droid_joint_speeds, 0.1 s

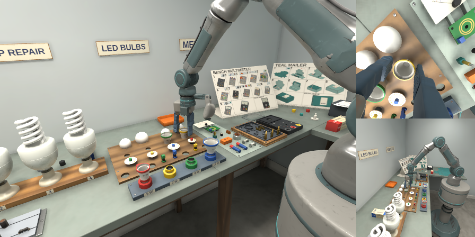R joints -14 39 102 0 39 -111, 569 130 30, 0 0 -100, -82 -58 0, 52. Torso joints 136. Base. Camera -42 502 385, 82 -43 -37, -48 -87 -6

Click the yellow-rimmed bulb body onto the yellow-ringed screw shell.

[0.00, 0.01, 0.00, 0.00, -0.01, 0.00, 0.42, 0.000, 0.000, 0.000, 0.00]
